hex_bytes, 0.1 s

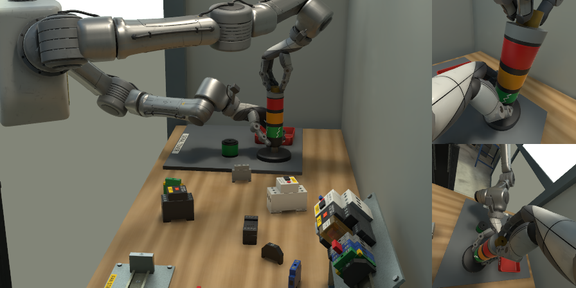R 170 427 1795, 0 100 1, -86 0 51, 20, tips 15 32 134, 25 68 136, 6 67 135, -11 62 131. L 168 590 1794, 50 72 -49, -70 0 -71, 41, tips 14 -23 134, 26 -79 135, 7 -82 135, -11 -74 131. Base. Camera 656, 0 32 95, 100 1 0

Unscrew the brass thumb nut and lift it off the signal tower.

7FD7FE8017FC7FD80CF058067B381380183480D7F5814807800800800800800800800800800BF5800800800800800800800800800800800800800800800
